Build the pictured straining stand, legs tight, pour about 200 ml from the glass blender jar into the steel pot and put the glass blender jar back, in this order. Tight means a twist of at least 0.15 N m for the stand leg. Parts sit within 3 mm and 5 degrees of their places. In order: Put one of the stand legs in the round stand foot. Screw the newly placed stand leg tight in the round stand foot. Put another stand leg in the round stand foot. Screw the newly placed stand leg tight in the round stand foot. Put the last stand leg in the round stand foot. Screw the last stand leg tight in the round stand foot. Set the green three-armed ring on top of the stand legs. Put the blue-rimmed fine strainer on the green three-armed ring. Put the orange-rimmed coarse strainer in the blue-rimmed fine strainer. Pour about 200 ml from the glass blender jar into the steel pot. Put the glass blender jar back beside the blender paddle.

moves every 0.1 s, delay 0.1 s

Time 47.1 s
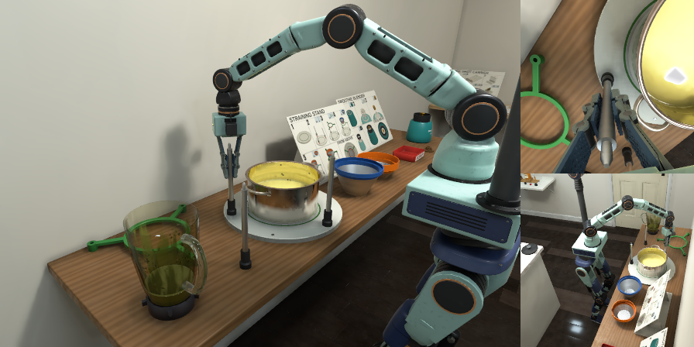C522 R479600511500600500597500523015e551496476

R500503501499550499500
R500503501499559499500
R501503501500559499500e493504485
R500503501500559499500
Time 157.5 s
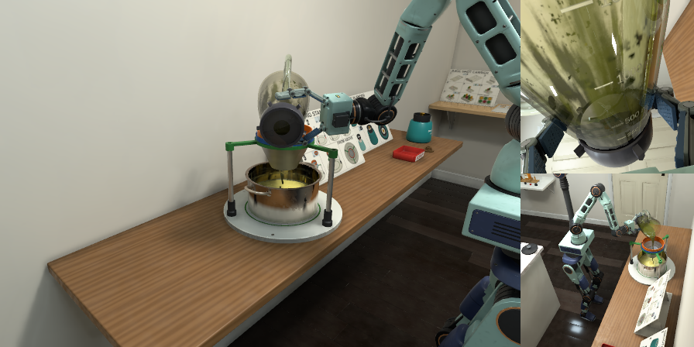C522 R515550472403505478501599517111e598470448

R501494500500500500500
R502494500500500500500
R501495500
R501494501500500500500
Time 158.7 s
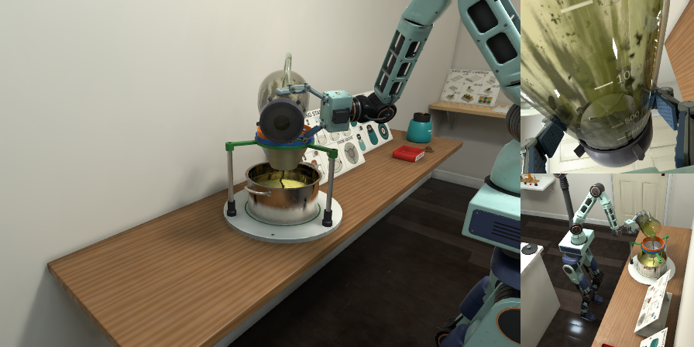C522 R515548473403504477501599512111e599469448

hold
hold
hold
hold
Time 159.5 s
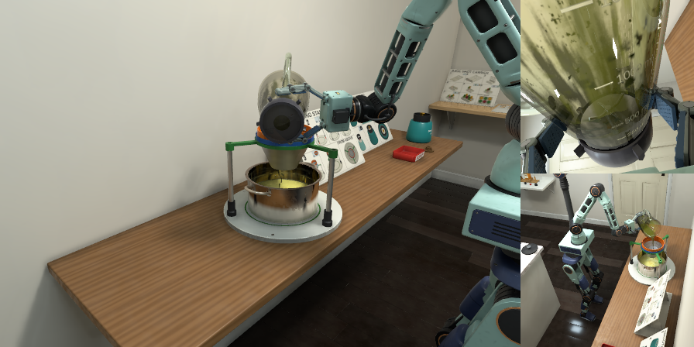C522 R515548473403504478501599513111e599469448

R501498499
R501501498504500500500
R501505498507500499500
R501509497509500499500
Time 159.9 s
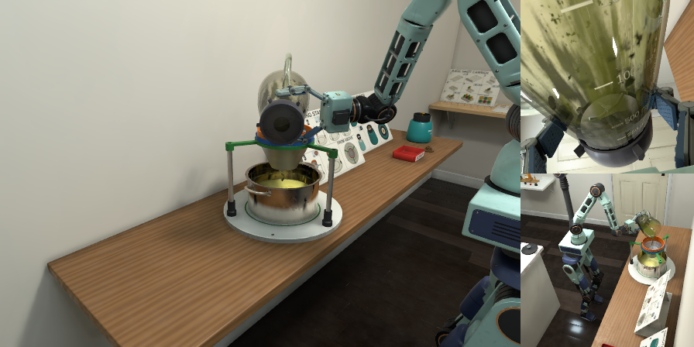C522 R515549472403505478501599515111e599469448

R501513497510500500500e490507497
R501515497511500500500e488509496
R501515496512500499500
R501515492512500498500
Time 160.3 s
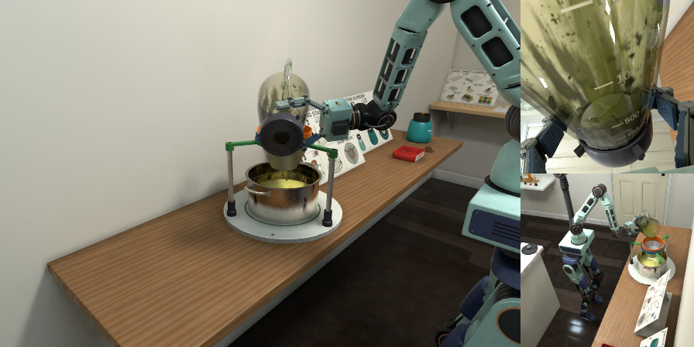C522 R515556471403509478502595530111e595472447

R501515489511500499500
R501509491507500499500
hold
R502496500501499500500
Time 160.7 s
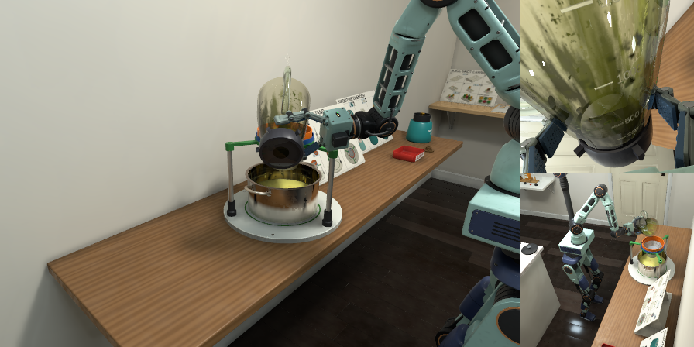C522 R515562467403513480504591541111e592474445

hold
hold
hold
hold
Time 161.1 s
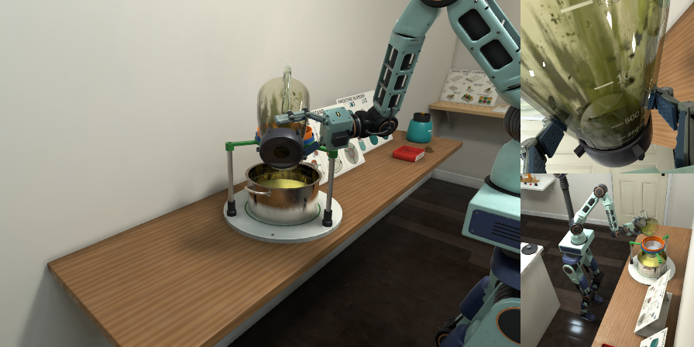C522 R515562468403513479504591541111e592474445

R501498500
hold
R501498500
hold
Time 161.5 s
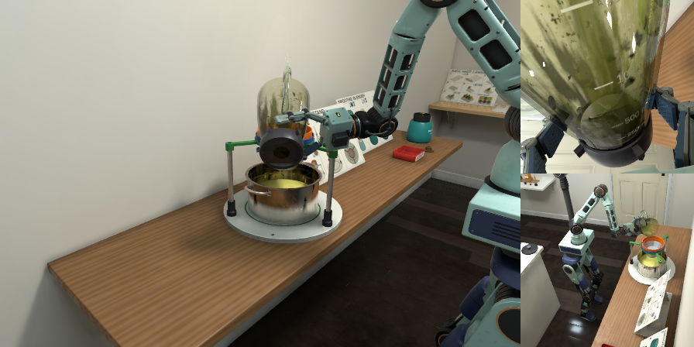C522 R515562468403513479504591541111e592474445

hold
hold
hold
hold
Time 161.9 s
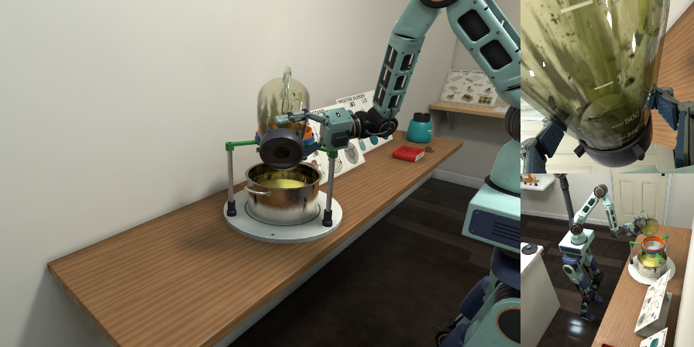C522 R515562468403513479504591541111e591474445

R498502491504498500500
R494507481508496500500
R490513471512493500500e489509486
R489516467514491500500e486511483
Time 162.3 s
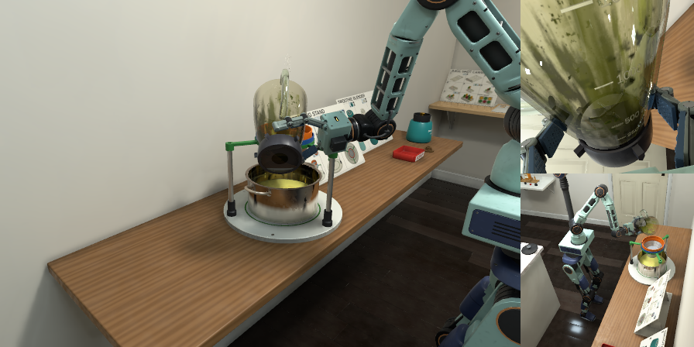C522 R513565462404515476502588548111e590475444

R488518465515491501500e487511482
R487517466515491501500
R486518465515491501500
R485517468514491502500
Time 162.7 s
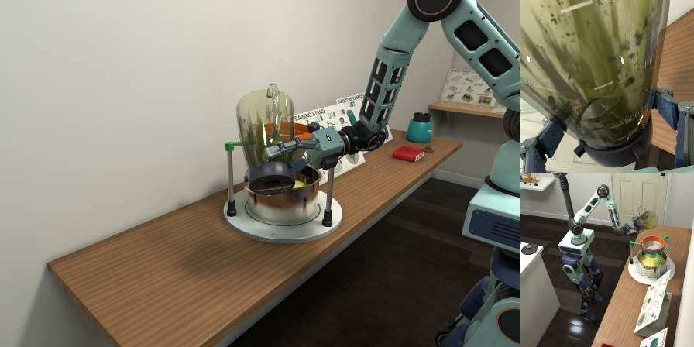C522 R506574447408521466493575566111e584480436

R484518470514491503500e486517482
R482517471514491503500e487518481
R481518472514491503500e488518482
R480517475514491504500e488519484
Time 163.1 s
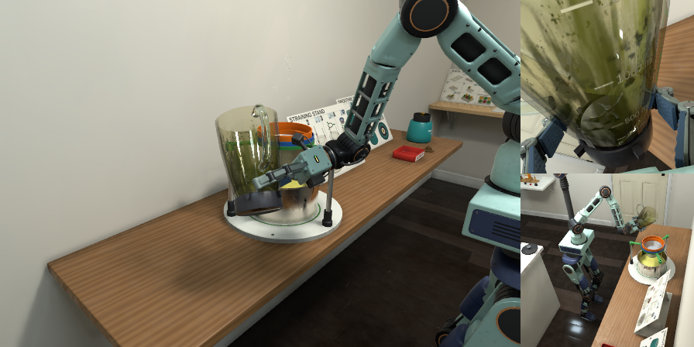C522 R498584434413525458480559578111e578487428

R479517478514492505500e488521486
R477517479514492505500e489522487
R475516481513491506500e488524488
R473516483513491506500
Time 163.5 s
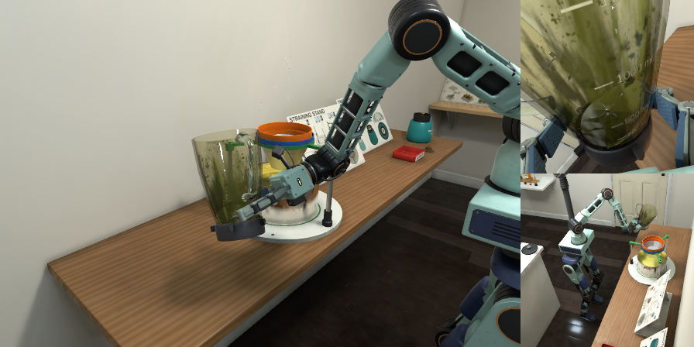C522 R487593424417529452464539585111e572496421

R472517485513492507500
R471517486512492507500
R469516488511492508500e487534496
R468515491511492508500e488535497
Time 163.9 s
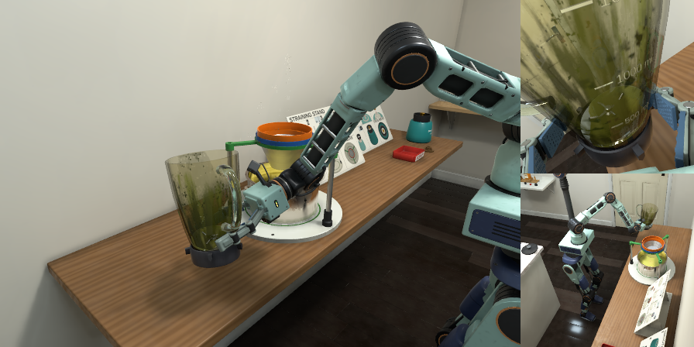C522 R474602417422531446449517584111e567508418

R467516492510492507500e487538504
R466517493507492506500e488540510
R466521494504493504500e489544516
R469525495501494502500
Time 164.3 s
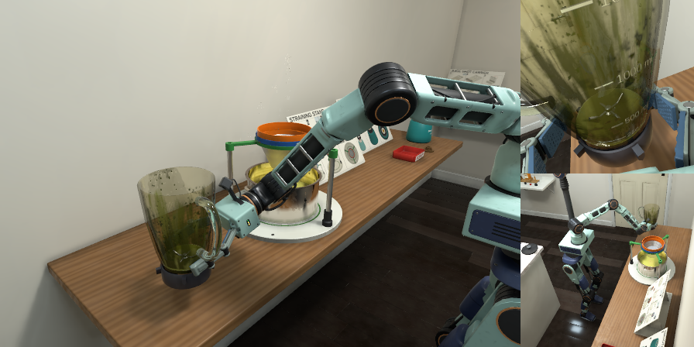C522 R458612412428532439436500577111e561526419

R480526498499496501500
R492526502
R498519503
R500512502
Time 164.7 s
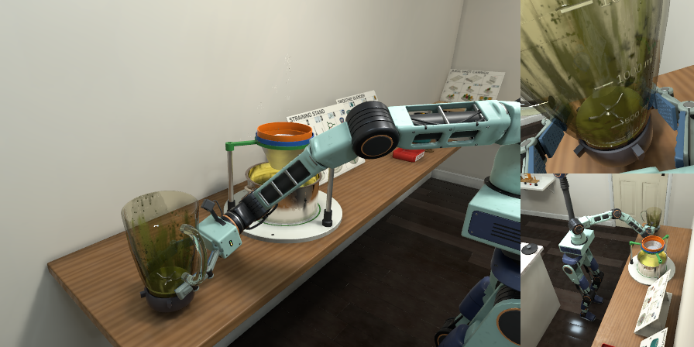C522 R450626411431532435431499573111e559545427

R500507502
R501505503499500499500
R501502502e500508501
Re500504497
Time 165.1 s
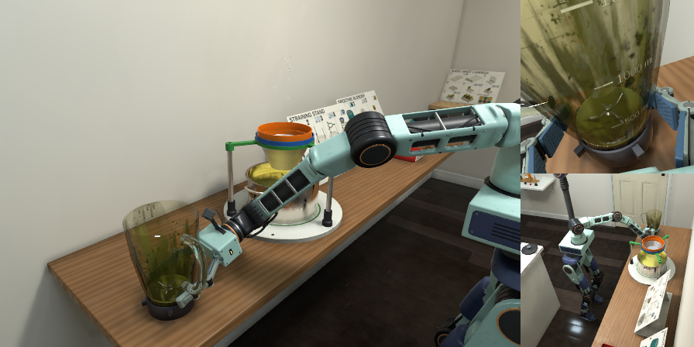C522 R450630411431531435431500573111e559551429

hold
hold
R501499500499500500527
hold
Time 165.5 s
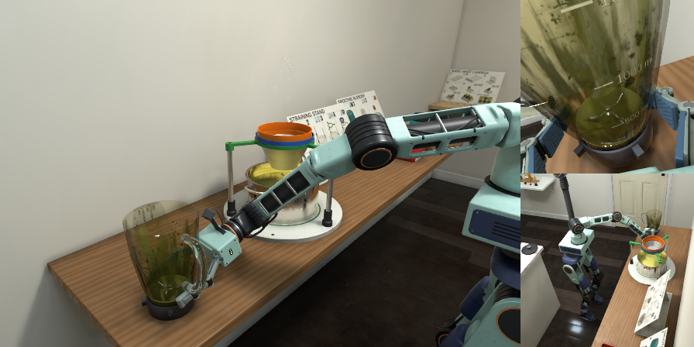C522 R450630411431531435431500573111e559552428

hold
hold
hold
hold
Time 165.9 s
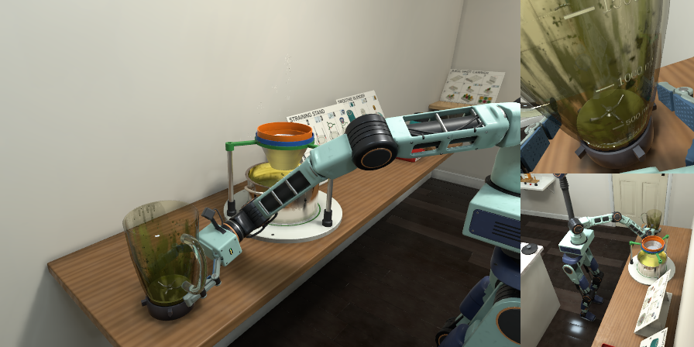C522 R450630411431531435431500573138e559552428

R501501501
R506498506
R511495512
R516492517
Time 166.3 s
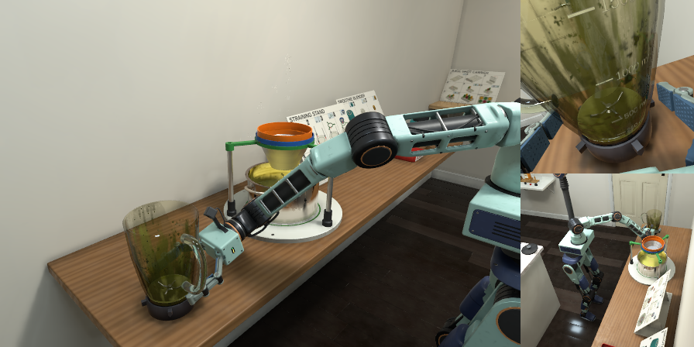C522 R452629413431531435431500573138e559551428

R520490519
R521487519e499480499
R519482518
R513473512
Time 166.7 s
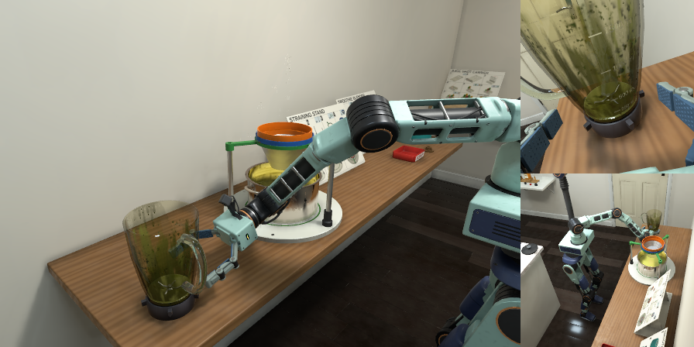C522 R461624421430531435432500573138e559542429

R507465508
R505460505e504468495
R505458505e506467493
R505459505e506470495
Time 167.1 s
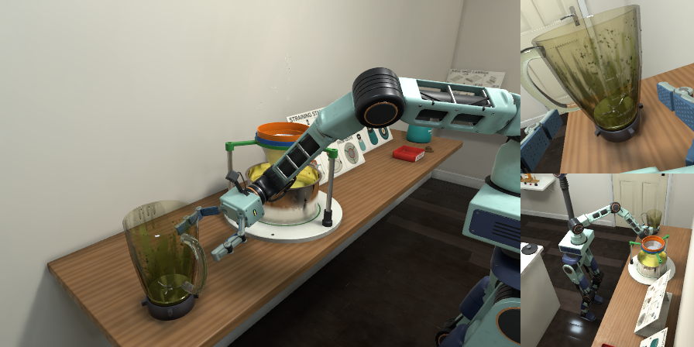C522 R465608425430531435432501573138e560529427

R505462505
R504471504
R503480503
R501491502
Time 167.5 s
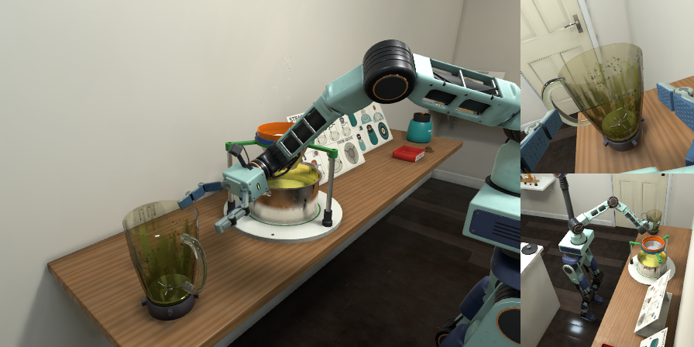C522 R467594427430531435432501573138e563516426

hold
hold
hold
hold
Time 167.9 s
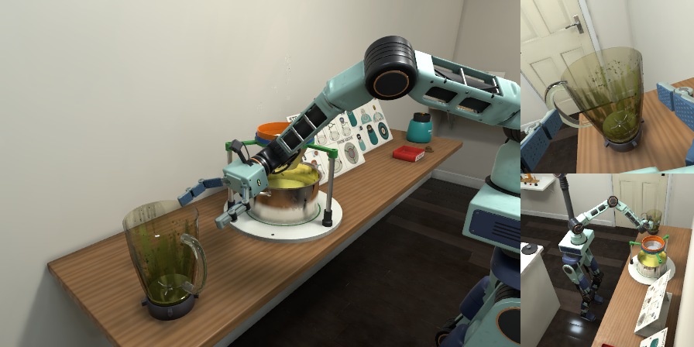C522 R467592427431531435432501573138e563515426

hold
hold
R499501500
hold
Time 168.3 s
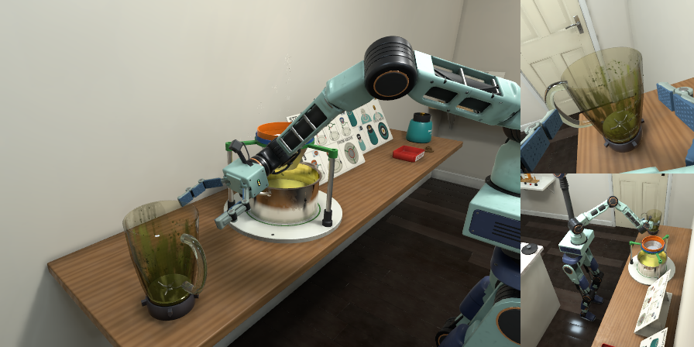C522 R467592427431531435432501573138e563515426

hold
hold
hold
hold
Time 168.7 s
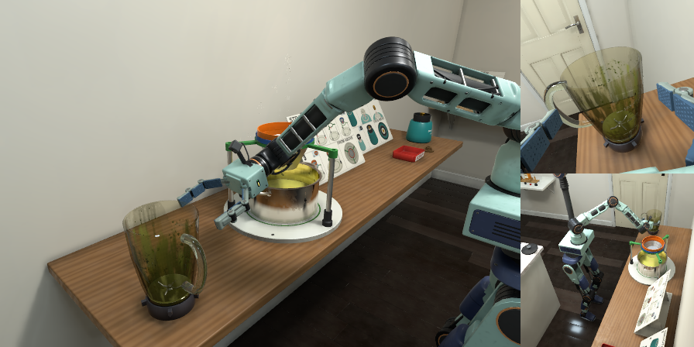C522 R467593427431531435432501573138e563515426

hold
hold
hold
hold
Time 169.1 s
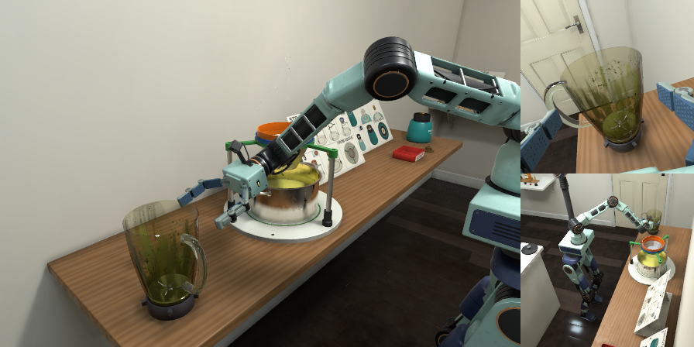C522 R467593427431531435432501573138e563515426

hold
hold
hold
hold
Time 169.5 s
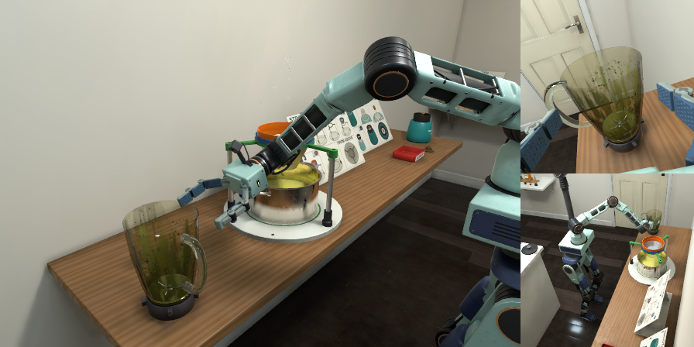C522 R467593427431531435432501573138e563515426

hold
hold
hold
hold
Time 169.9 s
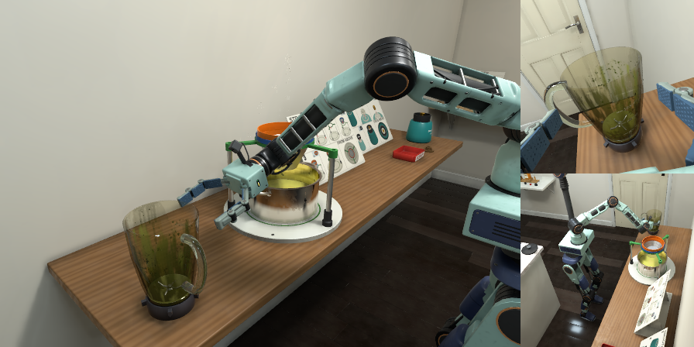C522 R467593427431531435432501573138e563515426

done
